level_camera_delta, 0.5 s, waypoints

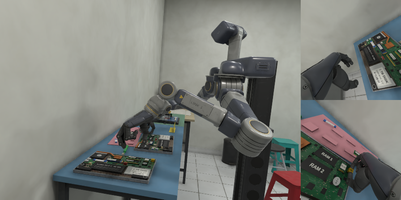R 0 393 1365, 0 100 0, -99 0 13, 3, tips 18 34 106, 18 59 108, 7 44 64, -10 41 58, -22 41 53. L -46 251 729, 0 100 0, 100 0 2, 52, tips 15 -13 124, 24 -80 125, 7 -80 125, -10 -40 66, -22 -39 60. Base. Camera 404, 1 11 99, 100 -7 0

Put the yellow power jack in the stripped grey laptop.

R500501499500500500506t500496501i500503500m500500500r500499501l500500500 L500500500500500500501t500501500r500500500l500499500 B500500500
